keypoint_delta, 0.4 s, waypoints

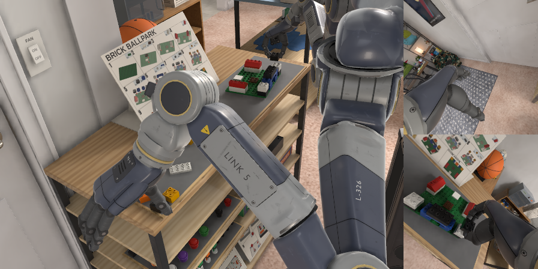R 224 657 1340, 0 100 0, -92 0 40, 26, tips 15 27 124, 24 68 125, 6 67 125, -10 43 56, -22 42 51. L -154 459 396, 0 100 0, 95 0 31, 96, tips 15 12 123, 21 -106 124, 4 -106 125, -13 -107 122, -28 -104 102. Base. Camera 755, -5 60 80, 100 9 0

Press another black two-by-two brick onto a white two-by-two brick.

R502516503487500508513500496t502523492i499489497m499488495r500499500l501499501 L500500499 B500500500
